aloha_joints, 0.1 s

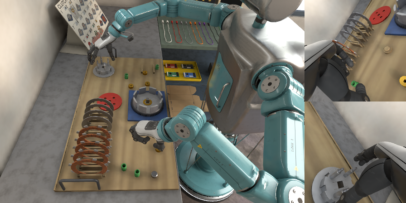R joints 92 40 -87 78 73 -46 18, 670 -198 931, 10 4 -99, 90 42 11, 96, tips 15 -9 124, 24 103 125, 6 103 125. L joints 38 69 -18 124 73 -73 13, 465 307 969, 1 -1 -100, -89 46 -1, 27, tips 16 -17 107, 16 -76 107, 6 -44 74. Torso joints 261. Base. Camera 508 676 1552, -8 -69 -72, -100 4 8
[0.665, 1.206, -0.313, 2.160, 1.270, -1.276, 0.224, 0.29, 0.016, -0.017, 0.107, 0.016, -0.076, 0.107, 0.006, -0.044, 0.074, 1.609, 0.698, -1.515, 1.358, 1.270, -0.797, 0.310, 1.00, 0.015, -0.009, 0.124, 0.024, 0.103, 0.125, 0.006, 0.103, 0.125, 0.261, 0.000, 0.000, 0.000]

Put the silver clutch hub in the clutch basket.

[0.605, 1.275, -0.266, 2.117, 1.316, -1.228, 0.186, 0.29, 0.016, -0.018, 0.107, 0.016, -0.076, 0.107, 0.007, -0.044, 0.074, 1.609, 0.697, -1.515, 1.357, 1.270, -0.797, 0.309, 1.00, 0.015, -0.009, 0.124, 0.024, 0.103, 0.126, 0.006, 0.103, 0.125, 0.261, 0.000, 0.000, 0.000]
